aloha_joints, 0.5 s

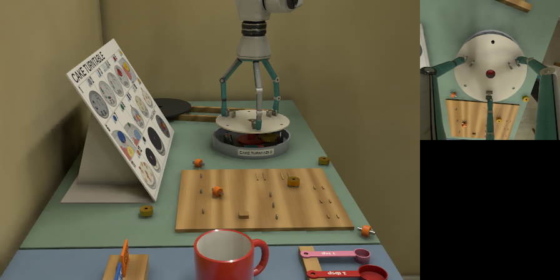R joints 102 97 -115 127 80 -79 -103, 360 -498 83, 1 1 -100, -69 72 0, 141, tips 0 -75 200, 67 39 200, -67 39 200. Torso joints 414. Base. Camera 910 558 459, -36 -87 -35, -92 38 -1
[1.772, 1.697, -2.004, 2.212, 1.401, -1.380, -1.796, 0.80, 0.000, -0.075, 0.200, 0.067, 0.039, 0.200, -0.067, 0.039, 0.200, 0.414, 0.000, 0.000, 0.000]

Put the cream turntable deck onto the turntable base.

[1.758, 1.701, -2.028, 2.192, 1.379, -1.345, -1.809, 0.72, 0.000, -0.058, 0.202, 0.044, 0.025, 0.202, -0.043, 0.025, 0.202, 0.414, 0.000, 0.000, 0.000]
